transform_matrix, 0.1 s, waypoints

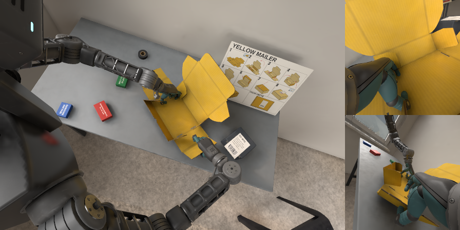R 495 -298 51, 4 35 -94, 11 93 35, 29, tips 16 16 107, 16 77 107, 6 44 75, -10 40 66. L 558 -30 0, -8 -31 -95, -98 22 1, 31, tips 16 -16 107, 16 -79 108, 6 -44 74, -10 -40 66. Base. Camera 209 -273 913, 31 18 -93, 77 -62 14
right matrix: -0.993 0.114 0.043 0.495 0.122 0.928 0.352 -0.298 0.000 0.354 -0.935 0.051; gripper: 0.029; thumb: 0.016 0.016 0.107; index: 0.016 0.077 0.107; middle: 0.006 0.044 0.075; ring: -0.010 0.040 0.066
left matrix: -0.205 -0.976 -0.079 0.558 -0.925 0.220 -0.309 -0.030 0.319 0.009 -0.948 0.000; gripper: 0.031; thumb: 0.016 -0.016 0.107; index: 0.016 -0.079 0.108; middle: 0.006 -0.044 0.074; ring: -0.010 -0.040 0.066
base: 0.000 0.000 0.000

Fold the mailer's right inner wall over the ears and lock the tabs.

right matrix: -0.992 0.116 0.041 0.493 0.123 0.930 0.347 -0.296 0.002 0.350 -0.937 0.052; gripper: 0.028; thumb: 0.016 0.016 0.106; index: 0.016 0.078 0.107; middle: 0.006 0.043 0.074; ring: -0.010 0.040 0.067
left matrix: -0.184 -0.979 -0.089 0.550 -0.930 0.203 -0.308 -0.028 0.319 0.026 -0.947 -0.017; gripper: 0.034; thumb: 0.016 -0.013 0.106; index: 0.014 -0.081 0.111; middle: 0.006 -0.044 0.073; ring: -0.010 -0.040 0.065
